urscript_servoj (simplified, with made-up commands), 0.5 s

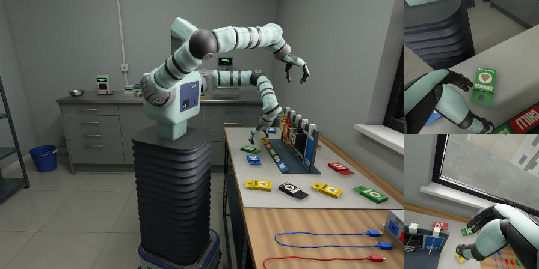R joints 123 45 -89 80 -104 70 -126, 566 11 431, 2 34 -94, 100 0 2, 34, tips 12 16 104, 18 63 105, 3 63 105. L joints 90 46 -97 95 139 -102 -48, 411 190 95, 17 54 -83, 82 39 42, 71, tips 13 2 104, 18 -81 106, 3 -81 105. Torso joints 301. Base. Camera 650 -1030 538, -41 85 -33, 90 43 0
right: servoj([2.1467, 0.7829, -1.5570, 1.4040, -1.8071, 1.2146, -2.2043])
right: rq_move(146)
right: set_thumb([0.012, 0.016, 0.104])
right: set_index([0.018, 0.063, 0.105])
right: set_middle([0.003, 0.063, 0.105])
left: servoj([1.5660, 0.7965, -1.7010, 1.6526, 2.4226, -1.7848, -0.8369])
left: rq_move(31)
left: set_thumb([0.013, 0.002, 0.104])
left: set_index([0.018, -0.081, 0.106])
left: set_middle([0.003, -0.081, 0.105])
set_torso([0.301])
set_base([0.000, 0.000, 0.0000])

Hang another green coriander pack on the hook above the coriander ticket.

right: set_index([0.018, 0.062, 0.105])
left: servoj([1.4250, 1.0296, -1.5783, 1.8122, 2.3637, -1.5116, -0.8451])
left: set_index([0.018, -0.081, 0.105])
set_base([0.000, 0.000, 0.0004])
